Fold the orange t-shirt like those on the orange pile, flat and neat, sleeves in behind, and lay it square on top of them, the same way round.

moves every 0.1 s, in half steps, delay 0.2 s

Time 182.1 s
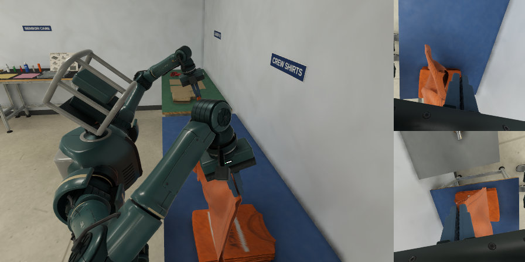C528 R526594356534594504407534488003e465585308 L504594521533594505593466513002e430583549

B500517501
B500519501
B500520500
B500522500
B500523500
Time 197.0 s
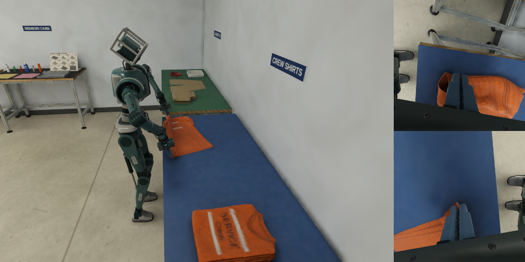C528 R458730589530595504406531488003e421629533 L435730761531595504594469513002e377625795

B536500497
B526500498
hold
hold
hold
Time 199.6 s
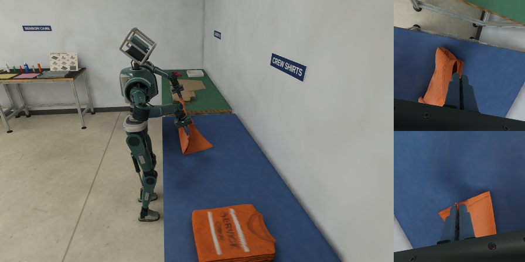C528 R489685593533594504406533488003e428620531 L467685765533594504594467512002e383619796

R534416504500500494500 L533416505501500493500
R534414504500500494500e520480507 L533416505501500493500
R533414505501500493500e522476509 L533414505501500496500e516490501
R534414504501500493500 L533414505501500496500
R534416504500500494500 L534416504501500493500
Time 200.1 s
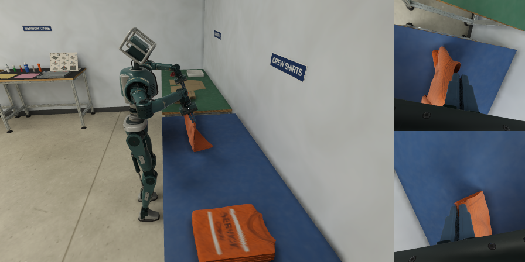C528 R499662594536593505408537488003e433616533 L476662766537593505592463512002e388617797

R533414505500500494500 L534414504501500493500
R533416505501500493500 L533414505501500493500
R531416504501502493500 L533414505e539474495
R533414502501502493500e528470520 L533414505503500494500e541468494
R534414504501500493500e527464521 L533414505502498491500
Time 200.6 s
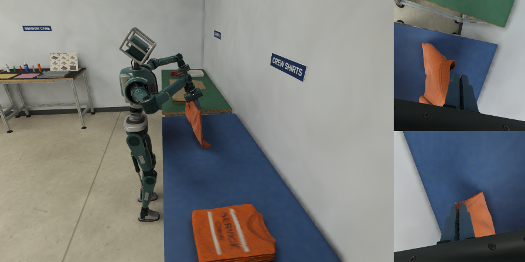C528 R507639596542591506410542488003e440610536 L484639767542591505590458512002e397613797

R536414505501500493500 L534416507501498493500
R548418506501500490500 L550418510501500490500
R566422508501500487500 L566422511502500489500
R574426507502500486500 L573424512502500486500
R576424509502500483500 L574424513503500484500
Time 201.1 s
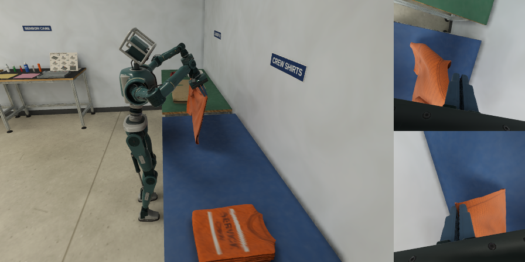C528 R517616597548588507413548488003e448602542 L494616769548588506587452512002e409605794

R573422509502500483500 L572424513503500484500
R573422509501502484500 L570422512503500484500
R573424509502502486500 L572424513503498484500
R573430509502500483500 L573430514503498484500e545460462
R578458508502500483500 L579458514503500484500e539472465
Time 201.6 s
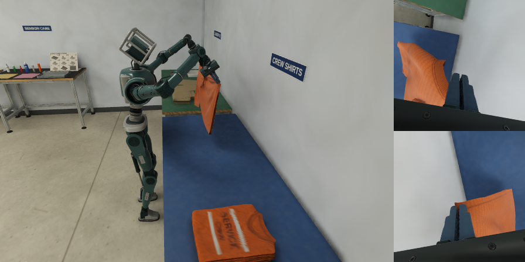C528 R537596599558581508420559489003e459593553 L514596771558581507580442510002e424596787

R584490508501500484500 L582488514503500484500
R588508509501500484500 L586506515503498484500
R587510511502500483500 L587510516503500484500
R586510509503500484500 L586510515503500484500
R586508509502500486500 L584508514502500483500
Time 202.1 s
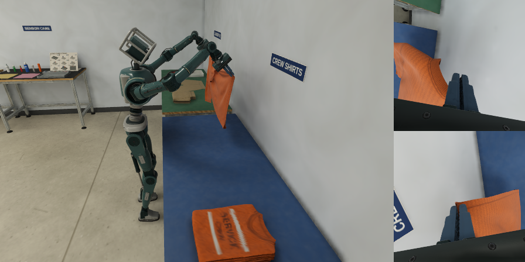C528 R558587602568573509428569490003e467589566 L535586774568573509572431510002e436590777

R587508508501502484500 L586506515502500483500
R581506508501502484500 L582506517502498486500
R551504506 L550506510502498491500
R518502500501500496500
L499498504
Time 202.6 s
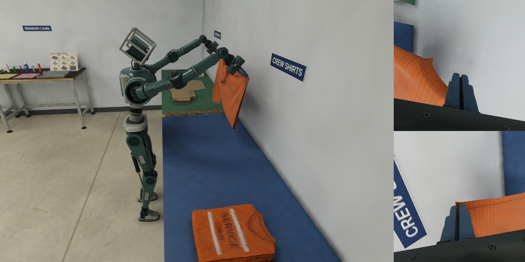C528 R581589605577563510437577492003e475590581 L558588778577563510563422508002e450590763

hold
hold
hold
hold
R499498499
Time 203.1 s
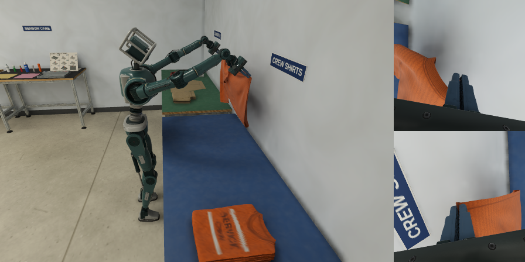C528 R583589605578562511439579492003e476590583 L560589778578562510561421508002e451590761

hold
L500500500
hold
hold
hold
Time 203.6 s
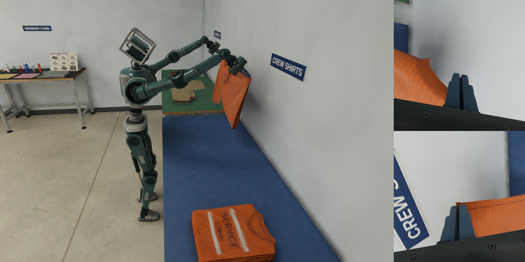C528 R583589605578562511438578492003e476590583 L560589778578562510561421508002e451590761

hold
hold
hold
R500532500 L500532500
R500564500 L500564500
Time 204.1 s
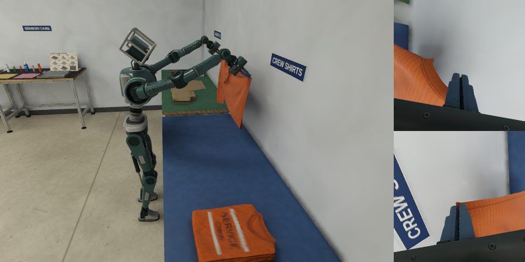C528 R583589605578562511439578492003e476590583 L560589778578562510561421508002e451590761

R501582499 L500580503
R494578500 L494578500
R467570495500500503500 L467570495499500504500
R439560491499500507500 L440560492499500507500
R426556487499500510500e458518427 L424556489498500509500
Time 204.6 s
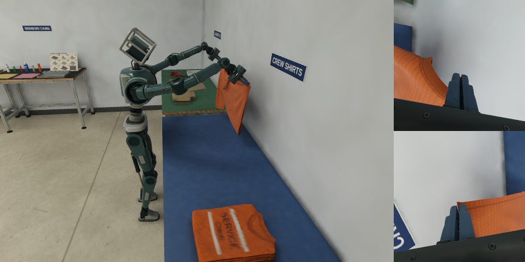C528 R583604605578562510439579492003e475599574 L560604778578562511561421508002e447599771

R423556487499500510500 L421558489498500509500
R424558489499500510500 L424560489498500511500
R424558489499500510500 L426558490498502511500
R424558489499500510500 L424556489498502511500
R424558489498500511500 L424558489499500510500
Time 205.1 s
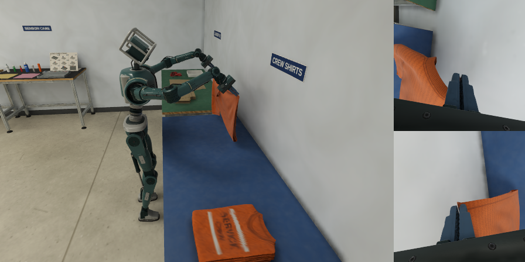C528 R565619602573567509433574491003e465605557 L542620776573567510567426509002e432607785

R424566489499500513500 L424566489498500511500
R426572490499500513500 L426574490496500513500
R424576489499500513500 L424576489496500513500
R424578489498500514500 L423578490499500513500e443512516
R424576489498500514500 L423578490499500513500e441510515
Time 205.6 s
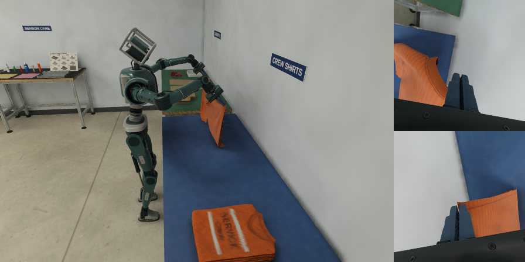C528 R545636600567574509427567490003e454611545 L522636773567574509574433510002e416613793

R424576489498500514500 L424576489496500513500
R424578489499500513500 L424578489496500513500
R424576489498500511500 L423576490498500514500
R424576489496500513500 L423576490498500514500
R424576489498500514500 L424578489499500513500
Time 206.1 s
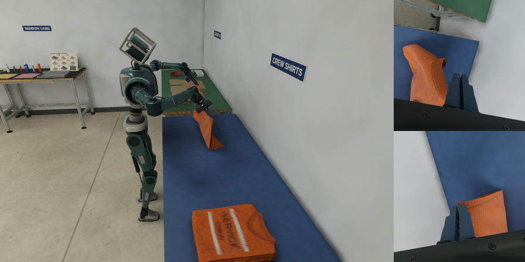C528 R525657597558581508420559490003e443616537 L502657770558581508580441511002e401617796

R426576490499500513500 L426576490498500511500
R426574490499500513500 L424576489496500513500
R424576489498500514500 L424574489498500514500
R424576489499500513500 L424576489499500513500
R423576490498500511500 L426576490498500511500
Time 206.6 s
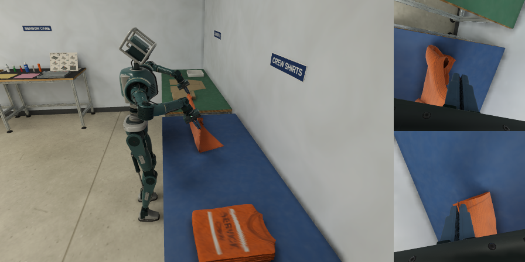C528 R505678594549587507414549489003e432620532 L482678768549587506586451512002e388619797

R423574490498500511500 L426574490498500511500
R424574489498500514500 L426574490499500513500
R426574490498500514500 L426576490498500514500
R431578490499500513500 L429578490498500514500
R434580489498500511500 L433580491498500511500
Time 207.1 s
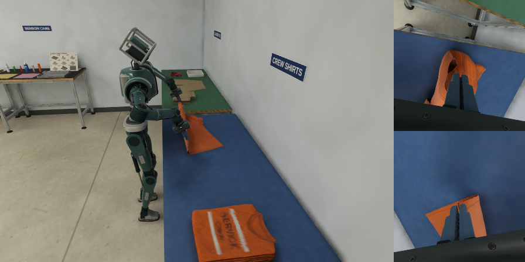C528 R485698592539592505409539488003e425621530 L462698765539592505591461512002e380618796

R436582491498500511500 L436580491498500511500
R439578493498500511500 L439578493499500513500
R452568494499500510500 L452568494499500510500
R464556495499500507500e522514506 L464556495499500507500
R471550496500500506500e523516510 L471550496
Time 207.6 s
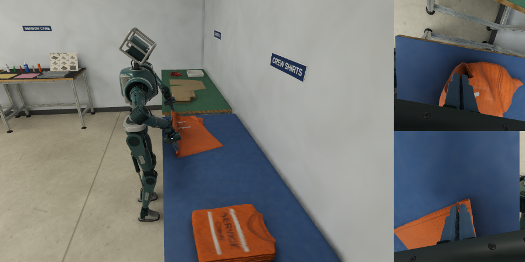C528 R469717589530595504405530487003e426625531 L446717763529596504595470513002e382620796

R477542496499500504500e520514507 L476544497499500504500
R481528497 L484526497
L493510499
hold
hold
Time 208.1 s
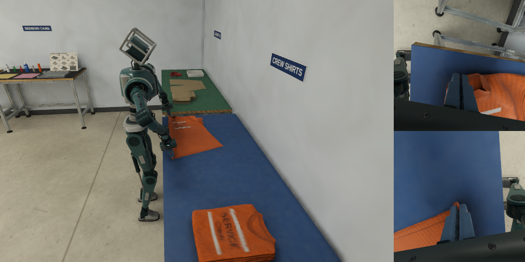C528 R460732588524597503404525487003e431629533 L437732762524597503596476513002e386624797

R503500500501500501500
hold
R500500500
hold
R499500499500500500514 L501500501501500501515
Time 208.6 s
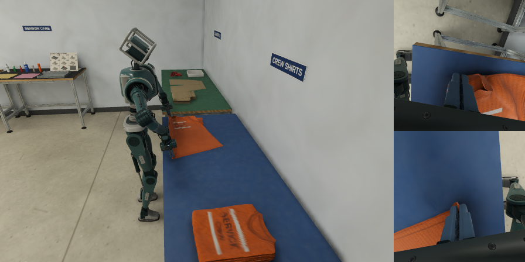C528 R460732588524597504404524487003e431629533 L437732762524597503596476513002e386624797

R500498497500500500505 L500498503501500501506
R501498499500500500505 L500498503500500500505
R501498499
R501498499500500500513 L500498503500500500512
hold
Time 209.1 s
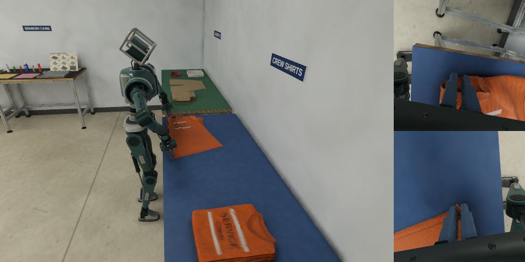C528 R460732588524597504404524487009e430628533 L437732762524597503596476513009e386624797

R500488497 L499486501
R498466493 L496466504
R497450492500500500504 L493452507500500500504
R494446492e477484493 L492448506e449474492
R511454499499498501505e478480494 L502452504499498501505
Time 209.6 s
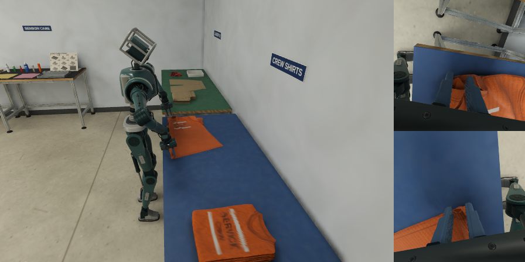C528 R460728587524597504404524487022e427626531 L437728763524597503596476513021e383621796

R541456518499494504500 L517464499499492504500
R556466531498490509504 L524474497499490507504
R564472536498488509500 L529474494498490509500
R564472536498490509505e551514518 L529472494498490509505
R563470538499490507500e546524520 L528474493498490509500
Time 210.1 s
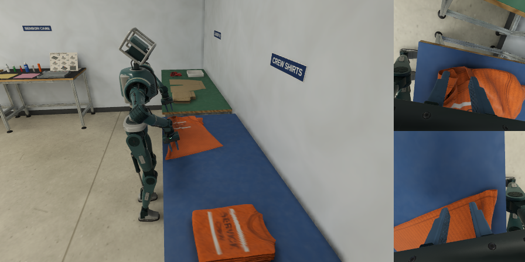C528 R466716590521598503404521483035e427622531 L438717764521598504596479517034e377618796

R563472538498490509504e555514522 L528474493499490507504
R567470536499490507500 L529474494499488507500
R569476537499490507500 L530480497499490507503
R573488541497490506500 L530490497499490507500
R578498545497490506505 L531496498497492506500
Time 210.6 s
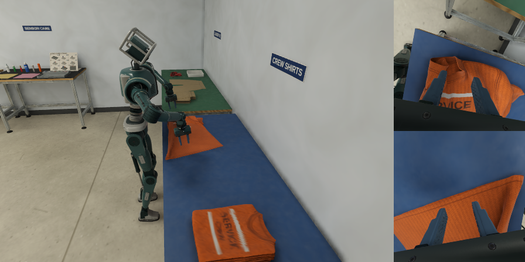C528 R483708599513599504404513474044e442625537 L446709762513599504595486527043e383620796

R579502547497492506500 L531498498497492506500
R580500545497492506500 L530498497497492506505
R580500545497492506500 L530498497497492506500
R580500545499492504505 L531498498497492506500
R578500545499492504500e555504573 L531498498497490506500
